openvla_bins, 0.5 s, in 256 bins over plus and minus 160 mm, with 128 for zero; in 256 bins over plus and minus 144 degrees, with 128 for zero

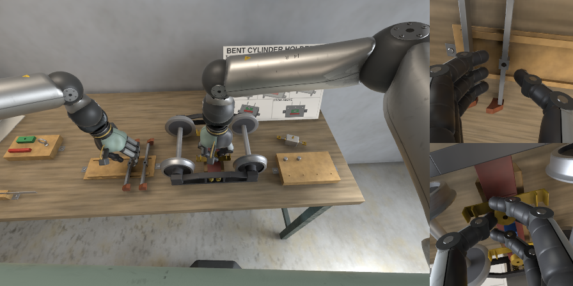R 2 32 675, -3 50 87, -99 -12 3, 18, tips 0 -13 143, 23 -5 141, 0 22 147, -23 -10 140. L -310 54 722, 12 58 81, -99 11 7, 32, tips 0 25 145, 23 -24 146, 0 -24 147, -23 -24 146. Base. Head 1 54. Camera 680, 0 -58 -81

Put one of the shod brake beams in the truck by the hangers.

132 130 127 128 130 131 5 128 127 129 128 129 129 128 127 127 128 128 128 127 127 128 128 128 128 65 128 128 128 128 128 128 128 128 128 128 128 128 128 128 128 128 128
